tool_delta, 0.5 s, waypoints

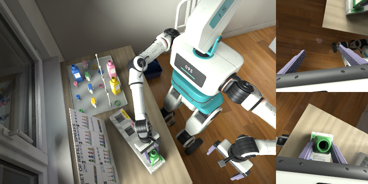R 63 1060 281, 24 92 -31, -79 0 -61, 54. L 366 915 207, 0 100 0, -60 0 80, 128. Base. Camera 1168, -2 83 56, 100 2 0

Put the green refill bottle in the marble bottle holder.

R498500505500499500522 L500500500500501500500 B500500500
